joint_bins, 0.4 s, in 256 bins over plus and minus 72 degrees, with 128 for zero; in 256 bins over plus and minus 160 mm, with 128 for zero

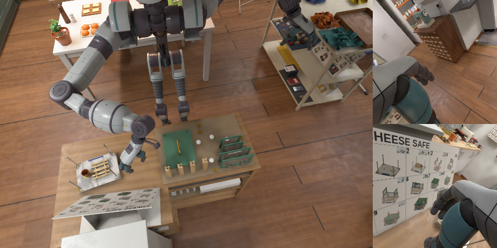R joints 98 39 -82 102 47 -109 116, 757 -190 191, 1 1 -100, 52 -85 -1, 52, tips 21 22 153, 34 94 155, 9 94 154. L joints 88 136 -63 128 74 -72 69, 267 739 409, -1 1 -100, -38 -93 -1, 119, tips 22 14 152, 30 -130 154, 6 -130 154. Torso joints 489. Base. Camera 1173 58 1210, -52 3 -86, 12 99 -4

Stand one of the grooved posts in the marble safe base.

144 100 104 102 159 126 170 111 128 128 128 128 128 128 128 128 128 128 128 128 128 128 128 128 255 128 128 128 128 128 128 128 128 128 129 128 128 128
